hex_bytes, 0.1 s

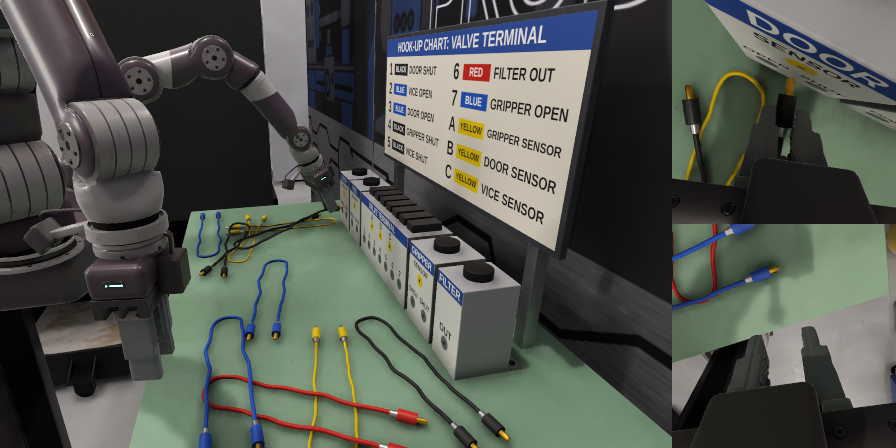R -193 284 374, 0 100 0, 7 0 -100, 30. L -20 381 1164, 35 91 21, 48 1 -87, 15. Base. Camera 448, 0 35 94, 100 1 0

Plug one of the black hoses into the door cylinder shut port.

800800800800800800AE97B481676779D7FC8FCFF3800800800
